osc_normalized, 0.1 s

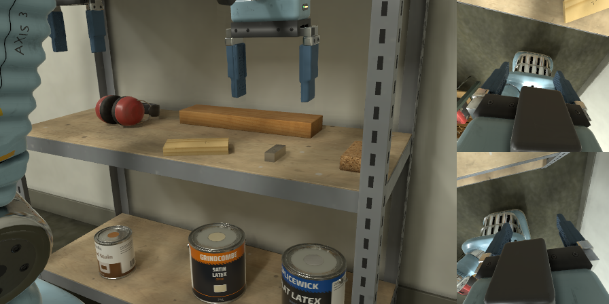R 416 -359 184, 4 -1 -100, 0 -100 1, 94. L 451 57 239, 0 0 -100, 0 -100 0, 94. Camera -122 -598 286, 82 48 -31, 49 -87 -3

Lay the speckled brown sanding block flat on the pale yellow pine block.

[0.121, -0.003, -0.092, -0.003, -0.022, 0.000, -1.00, 0.003, 0.004, 0.002, 0.000, 0.000, 0.000, -1.00]
